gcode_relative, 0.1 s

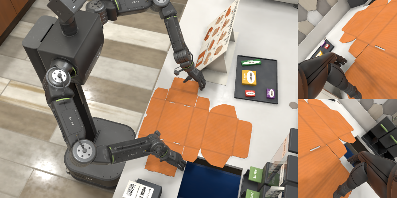R 572 -250 921, -10 -2 -99, 98 16 -10, 81, tips 13 -10 103, 18 89 104, 3 90 105, -11 90 102, -24 88 86. L 563 205 922, -11 1 -99, -99 12 11, 81, tips 13 10 103, 18 -89 104, 3 -90 105, -11 -90 102, -24 -88 86. Base. Camera 698 -845 2323, -20 53 -83, 95 30 -3

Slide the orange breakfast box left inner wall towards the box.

T1 G91 G1 X0.0 Y0.1 Z-3.0
T2 G91 G1 X-0.1 Y-0.1 Z-2.0
